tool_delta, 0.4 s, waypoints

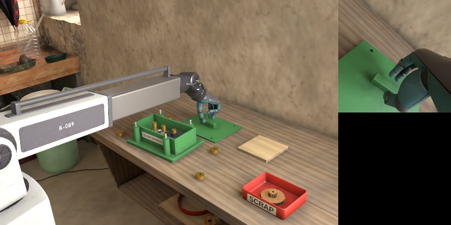R 108 700 1429, 0 100 0, 74 0 67, 31, tips 15 25 122, 24 71 123, 6 70 123, -9 31 78, -18 32 70. Base. Camera 743, -3 42 91, 100 7 0

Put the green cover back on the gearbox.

R500500518500500501488t500507500i500494500m500494500r500500500l500500500 B500500500
